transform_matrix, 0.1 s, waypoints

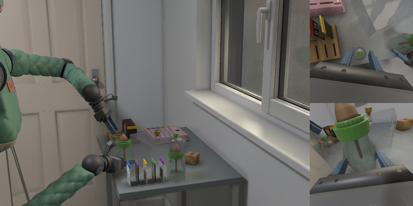R 595 -47 37, 73 65 -22, 66 -75 0, 78. L 585 147 113, 47 -18 -86, -36 -93 0, 44. Base. Camera 313 -1685 709, 24 94 -25, 97 -25 -2
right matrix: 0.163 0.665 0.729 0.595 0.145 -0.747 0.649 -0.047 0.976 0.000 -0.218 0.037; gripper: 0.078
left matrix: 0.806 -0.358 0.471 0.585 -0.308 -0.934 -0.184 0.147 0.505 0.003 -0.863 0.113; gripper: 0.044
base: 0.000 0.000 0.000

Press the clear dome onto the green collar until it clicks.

right matrix: 0.164 0.665 0.729 0.595 0.138 -0.747 0.650 -0.047 0.977 -0.005 -0.214 0.037; gripper: 0.070
left matrix: 0.806 -0.358 0.471 0.584 -0.308 -0.934 -0.182 0.146 0.505 0.002 -0.863 0.106
